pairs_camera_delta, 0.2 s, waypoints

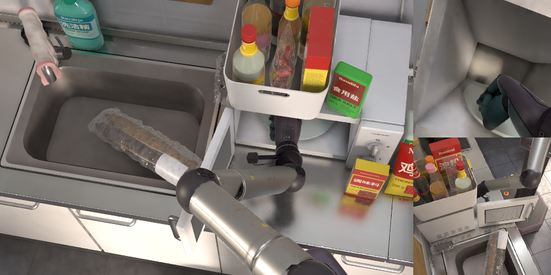R 188 -54 1843, -18 -23 96, 20 -96 -19, 0, tips 21 44 80, 18 46 124, 6 44 74, -10 40 66, -22 39 60. Camera 2476, -6 -41 -91

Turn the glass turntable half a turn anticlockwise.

position x=+1 y=+3 z=+6 thumb thumb_x=+0 thumb_y=+0 thumb_z=+0 index index_x=+0 index_y=+1 index_z=+1 middle middle_x=+0 middle_y=+0 middle_z=+0 ring ring_x=+0 ring_y=+0 ring_z=+0 little little_x=+0 little_y=+0 little_z=+1
